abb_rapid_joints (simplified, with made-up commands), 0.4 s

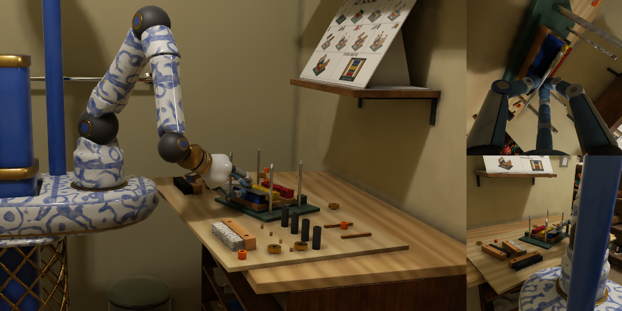R joints 45 30 -19 130 89 69 -156, 428 -222 85, 81 32 -49, 46 18 87, 3, tips 0 -16 145, 5 4 147, -6 4 146. Torso joints 518. Base. Camera 25 -1562 445, 26 95 -20, 97 -26 3
MoveAbsJ [44.6,29.8,-19.0,130.3,88.6,68.8,-155.9], v10, fine, tool0;
g_MoveTo 3.1;
Set_thumb [0.0,-15.6,145.2];
Set_index [5.1,3.8,146.9];
Set_middle [-5.5,3.7,146.1];
Set_torso [517.9];
Set_base [0.0,0.0,0.0];

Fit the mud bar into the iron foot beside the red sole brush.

MoveAbsJ [36.0,18.4,-21.7,128.0,75.6,55.7,-135.5], v150, fine, tool0;
g_MoveTo 5.3;
Set_thumb [0.0,-6.6,140.0];
Set_index [-12.0,-7.2,134.5];
Set_middle [9.6,-5.4,134.8];
